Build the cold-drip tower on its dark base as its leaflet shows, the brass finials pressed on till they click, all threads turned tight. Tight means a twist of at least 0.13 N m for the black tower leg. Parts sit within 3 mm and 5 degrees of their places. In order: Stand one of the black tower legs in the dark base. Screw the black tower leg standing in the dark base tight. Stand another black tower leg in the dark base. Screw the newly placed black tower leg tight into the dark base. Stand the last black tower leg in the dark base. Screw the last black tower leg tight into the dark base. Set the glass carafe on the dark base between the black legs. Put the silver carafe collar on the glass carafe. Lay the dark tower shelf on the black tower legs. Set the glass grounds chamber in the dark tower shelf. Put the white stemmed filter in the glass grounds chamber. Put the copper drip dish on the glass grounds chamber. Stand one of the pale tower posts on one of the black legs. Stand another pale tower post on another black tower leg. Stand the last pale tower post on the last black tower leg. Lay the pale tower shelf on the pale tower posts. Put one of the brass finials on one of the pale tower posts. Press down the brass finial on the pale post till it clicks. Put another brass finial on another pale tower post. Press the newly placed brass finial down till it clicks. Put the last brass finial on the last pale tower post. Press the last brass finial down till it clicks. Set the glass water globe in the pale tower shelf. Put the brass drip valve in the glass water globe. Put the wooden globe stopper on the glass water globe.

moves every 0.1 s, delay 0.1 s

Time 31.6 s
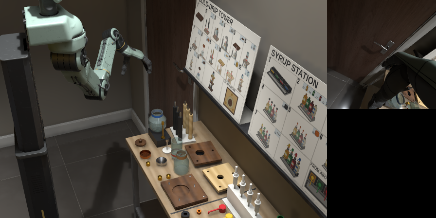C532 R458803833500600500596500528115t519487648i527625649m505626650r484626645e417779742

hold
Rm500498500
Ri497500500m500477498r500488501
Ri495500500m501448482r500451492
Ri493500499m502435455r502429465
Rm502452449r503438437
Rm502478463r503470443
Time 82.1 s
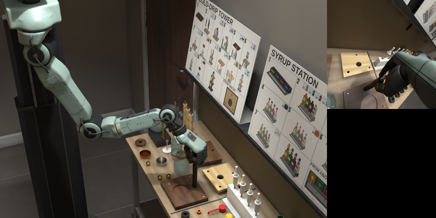C532 R532833676500600500590500456012t519534648i522577650m508554585r486550576e419795689

Rt485507500i514493500
Rt489509500i510492500
Rt498510500i502491499
Rt508513499i495487497
Rt512515498i492485495
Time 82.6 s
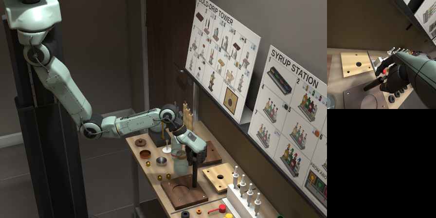C532 R532833676500600500590500456001t503541648i537569650m508554585r486550576e419795689

Rt514509499i495491497
Ri495491497
Rt514509498i495491496
Rt514511497i495491495
Rt514512496i494490495
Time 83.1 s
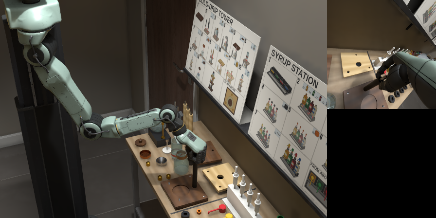C532 R532833676500600500590500456000t508541649i532566650m508554585r486550576e419795689

Rt514513496
Rt514515495i495488495
Rt513516495i496487495
Ri497487495
Rt504499499i497503500
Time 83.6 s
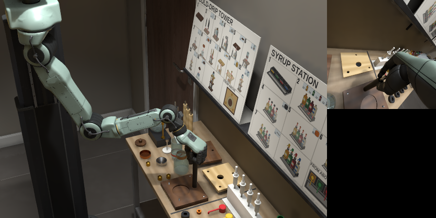C532 R532833675500600500590500456006t515537649i524571650m508554585r486550576e419795689

Rt501497499i499505500
Rt499496499i500506500
Rt496497500i504504500
Rt490501500i510500500
Rt486506500i514494500
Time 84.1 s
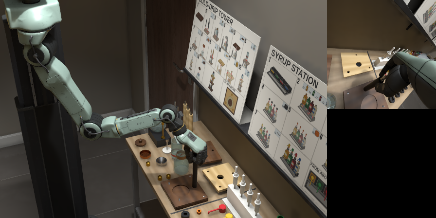C532 R532833676500600500590500456013t518533648i522577650m508554585r486550576e419795689

Rt486509500i513492500
Rt494509500i506491499
Rt504512500i497489498
Rt512515498i492485495
Rt515510499i493489496
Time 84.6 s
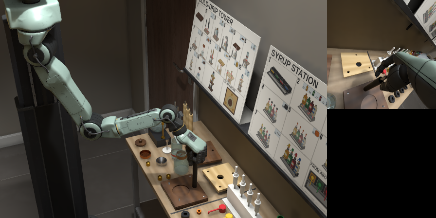C532 R532833676500600500590500456000t504543649i536567649m508554585r486550576e419795689

Ri495491497
hold
Rt513510497i495491496
Rt514512496i495490495
Rt514513496i494490495
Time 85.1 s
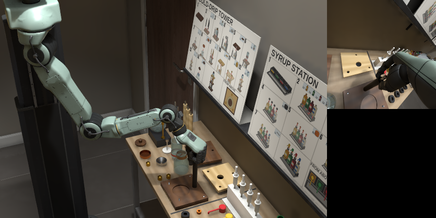C532 R532833675500600500590500456000t508541649i532567650m508554585r486550576e419795689

Rt514514495i495489495
Rt513515495i495488495
Rt512517494
Rt504500499i496502500
Rt502498499i498504500
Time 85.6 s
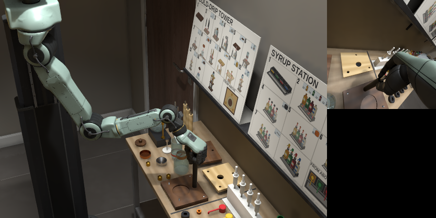C532 R532834675500600500590500456007t517537649i523571650m508554585r486550576e419795689

Rt501496500i499506500
Rt499497500i502504500
Rt493499500i508501500
Rt487504500i513497500
Rt485508500i514493500
